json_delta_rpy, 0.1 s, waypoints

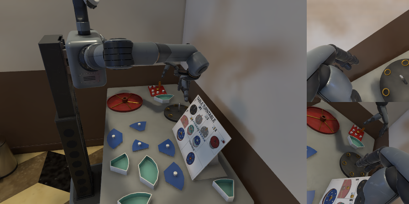R 496 -307 380, -1 -1 -100, 21 98 -1, 96, tips 17 -13 122, 29 106 123, 6 107 125, -18 107 121. L 596 114 297, -1 0 -100, -100 0 1, 96, tips 17 13 122, 29 -106 123, 6 -107 125, -18 -107 121. Base. Camera 80 -1093 841, 27 82 -51, 95 -30 2

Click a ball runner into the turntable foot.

{"right": {"position": {"x": -3.7, "y": -0.3, "z": 1.5}, "rotation": {"roll": 0.0, "pitch": -0.3, "yaw": 0.0}, "index": {"index_x": 0.0, "index_y": -0.1, "index_z": 0.0}, "ring": {"ring_x": 0.0, "ring_y": -0.1, "ring_z": 0.0}}, "left": {"position": {"x": -3.9, "y": 0.1, "z": 2.5}, "rotation": {"roll": 0.0, "pitch": -0.3, "yaw": 0.0}}}
